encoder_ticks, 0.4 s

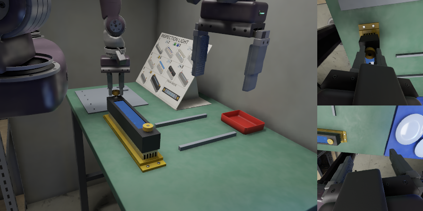R joints 23 8 22 105 0 46 -41, 382 -322 291, 0 1 -100, 30 -95 -1, 94. L joints -11 15 46 109 0 9 85, 330 137 112, 0 0 -100, 96 -27 0, 26. Torso joints 833. Base. Camera 85 -641 405, 44 81 -39, 89 -46 5
2306,2136,2293,3242,2052,2570,1585,94,1924,2223,2576,3294,2045,2145,3020,26,833,0,0,2048

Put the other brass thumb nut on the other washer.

2306,2136,2293,3242,2052,2570,1585,94,1924,2233,2581,3287,2043,2138,3022,0,833,0,0,2048
